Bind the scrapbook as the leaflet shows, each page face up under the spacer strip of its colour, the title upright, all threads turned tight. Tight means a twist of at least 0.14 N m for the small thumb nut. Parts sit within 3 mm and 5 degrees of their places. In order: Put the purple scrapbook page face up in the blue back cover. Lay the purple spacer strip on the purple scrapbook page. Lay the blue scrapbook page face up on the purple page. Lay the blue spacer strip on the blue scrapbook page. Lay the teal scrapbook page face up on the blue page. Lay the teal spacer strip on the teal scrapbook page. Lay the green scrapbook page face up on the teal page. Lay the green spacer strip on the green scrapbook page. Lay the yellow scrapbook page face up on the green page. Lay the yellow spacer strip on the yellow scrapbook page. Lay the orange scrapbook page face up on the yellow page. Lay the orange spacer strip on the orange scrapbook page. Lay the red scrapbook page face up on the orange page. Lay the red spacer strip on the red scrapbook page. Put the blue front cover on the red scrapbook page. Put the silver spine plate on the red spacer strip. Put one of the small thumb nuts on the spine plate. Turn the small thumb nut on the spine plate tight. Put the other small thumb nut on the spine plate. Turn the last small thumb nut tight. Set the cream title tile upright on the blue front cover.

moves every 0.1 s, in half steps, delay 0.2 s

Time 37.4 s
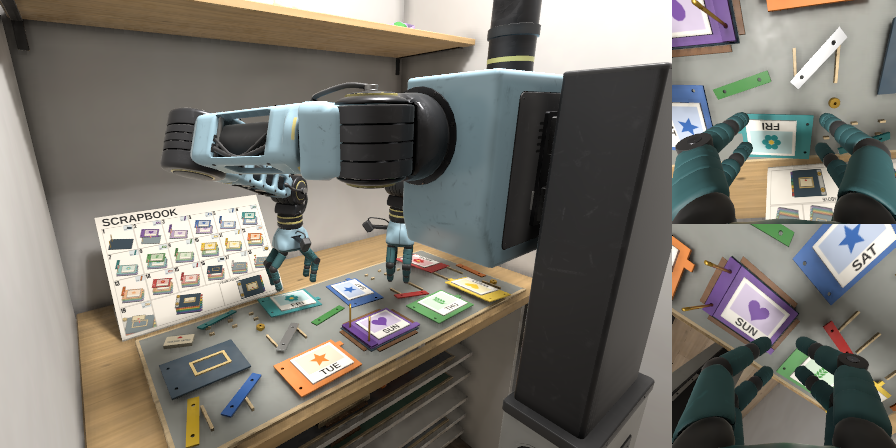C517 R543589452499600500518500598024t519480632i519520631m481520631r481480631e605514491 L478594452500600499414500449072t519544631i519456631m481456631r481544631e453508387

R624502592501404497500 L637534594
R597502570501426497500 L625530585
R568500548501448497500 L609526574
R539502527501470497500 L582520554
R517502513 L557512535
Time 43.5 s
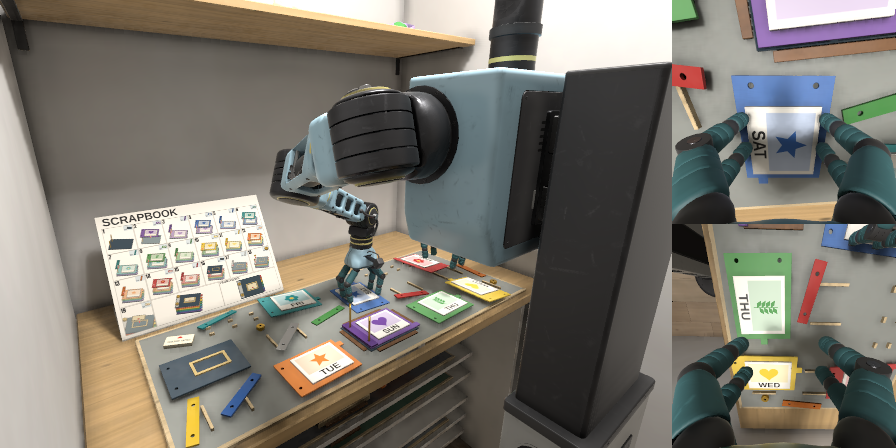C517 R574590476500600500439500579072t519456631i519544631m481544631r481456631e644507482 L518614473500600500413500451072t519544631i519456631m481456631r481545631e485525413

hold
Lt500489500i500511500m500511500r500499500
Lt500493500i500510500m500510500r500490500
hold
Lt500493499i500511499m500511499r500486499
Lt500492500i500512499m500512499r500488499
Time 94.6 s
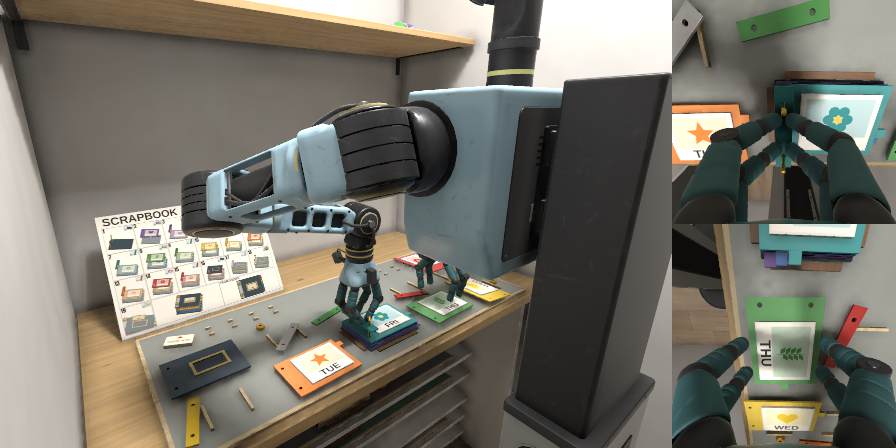C517 R568604458499600500439500579072t519456631i519544631m481544631r481456631e631517488 L515605428500600500581500559003t519509630i519490630m481490630r481509630e455530383

L499514498
L499514498
L501514497
L501514497
L502512499
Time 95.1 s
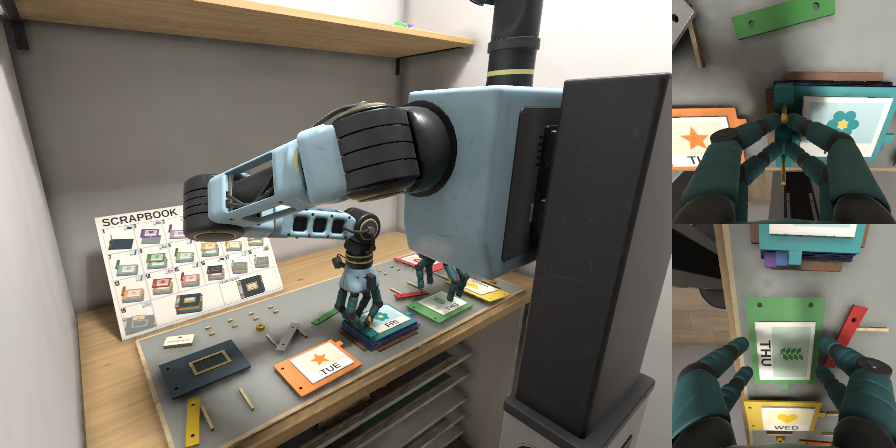C517 R568604458499600500439500579072t519456631i519544631m481544631r481456631e631517488 L514608428500600500581500559003t519509630i519490630m481490630r481509630e456532383

hold
L499504498
hold
hold
hold
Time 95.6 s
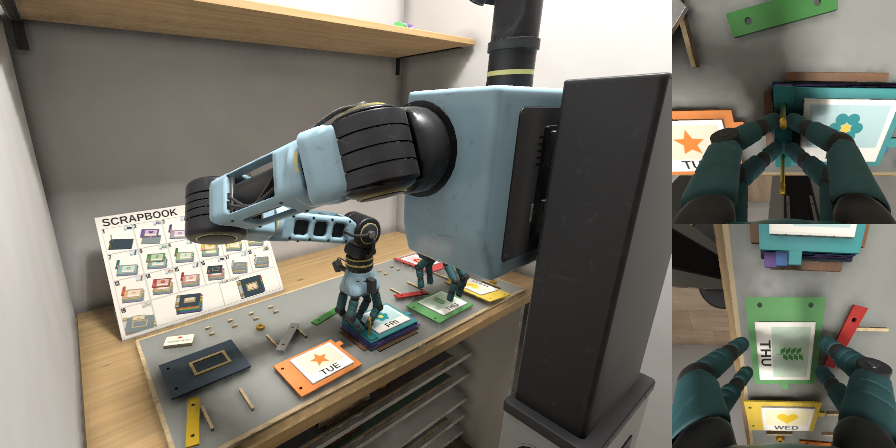C517 R568604458499600500439500579072t519456631i519544631m481544631r481456631e631517488 L515610428501600500581499559003t519509630i519490630m481490630r481509630e456533383

hold
hold
L499500498
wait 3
L499502498
hold
L499504498
hold
hold
L499502498i500530481
L499500498t500487493i500521488m500521488r500480488
R499508498 Lt500499498i500505497m500505497r500496497
R499516498 Lt500507501i500494501m500494501r500507501
R499526498 L499492498t500508502i500492502m500492502r500508502
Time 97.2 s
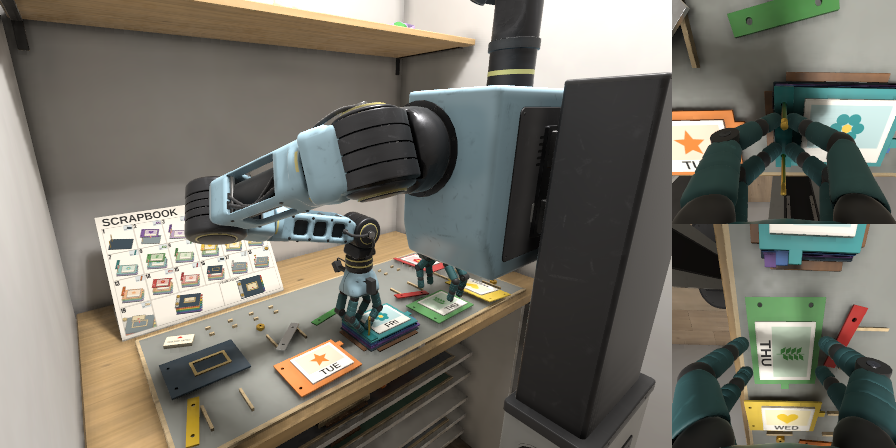C517 R568604458499600500439500579072t519456631i519544631m481544631r481456631e631517488 L514610428500600500581500559003t519509630i519490630m481490630r481509630e456533383

R499530498500502500500 L501484497t500508502i500491502m500490502r500508502
R499532498 L501472497t500503501i500495501m500494501r500504501
R499532498 L501460497m500499500
R499528498 L502438499i500501500
R499524498 L500424500i500501500
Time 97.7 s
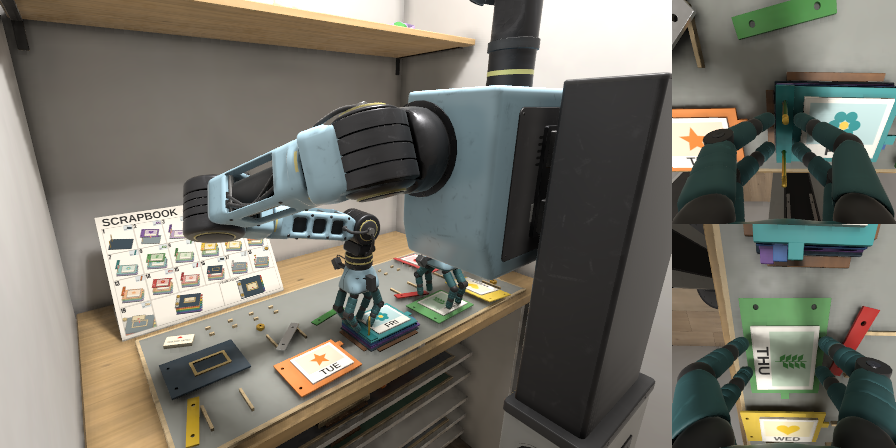C517 R567609458500600500439500579072t519456631i519544631m481544631r481456631e629519488 L514607428500600500581500559019t519518631i519482631m481482631r481517631e456532383

R499516498502500499500 L501430497
R500510500 L499448498
L501470497
Rm500501500
Ri500501500
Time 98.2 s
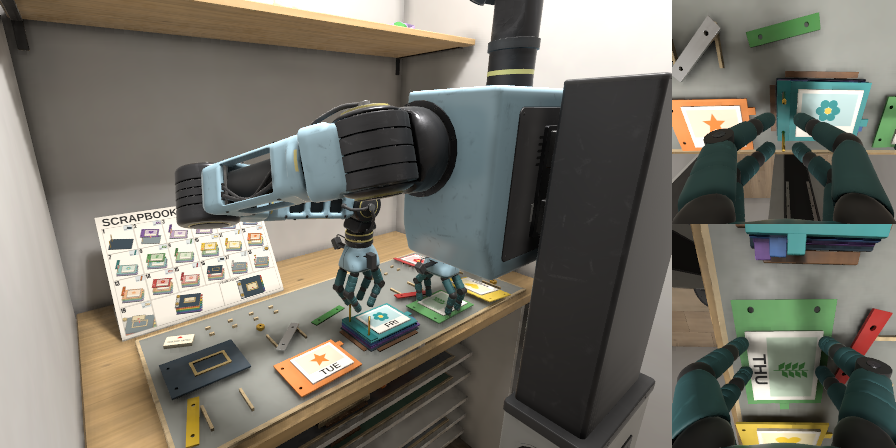C517 R567613458500600500439500579072t519456631i519544631m481544631r481456631e627521488 L514595428500600501581499559018t519517631i519483631m481483631r481517631e454527383

hold
R501504497
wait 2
Rt500506500i500494500m500495500r500506500
Rt500505500m500494500
Rt500515499i500477498m500478498r500522498
Rt500525496i500463492m500463492r500537492
Rt500527494i500460488m500460488r500540488
